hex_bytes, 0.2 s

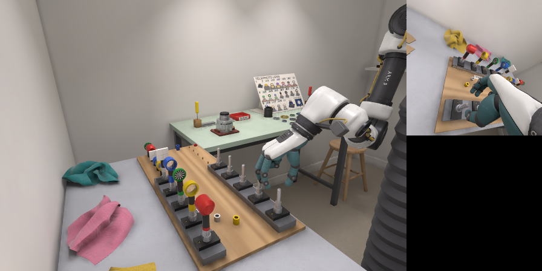R 180 323 530, 0 100 0, -100 0 -1, 40, tips 15 20 124, 24 74 126, 6 74 126, -10 40 66, -22 40 59. Base. Camera 459, -1 34 94, 100 4 0

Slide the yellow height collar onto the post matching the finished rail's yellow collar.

7FE96F7E380B7EB702964800800800800800800800800800800800800800800800800800800
